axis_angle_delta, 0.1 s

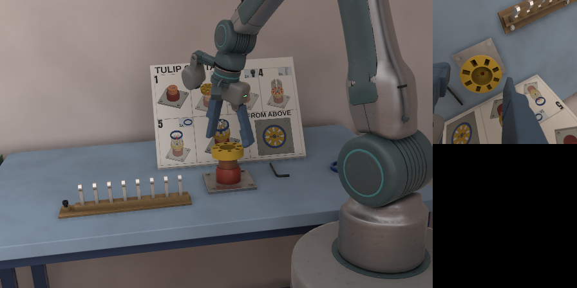R 455 239 128, 18 22 -96, 64 72 28, 90. Camera -712 408 491, 94 -14 -32, -16 -99 -4

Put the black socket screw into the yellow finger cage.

position: 0.0 0.0 0.4; rotation: -0.57 0.02 0.82 0.1
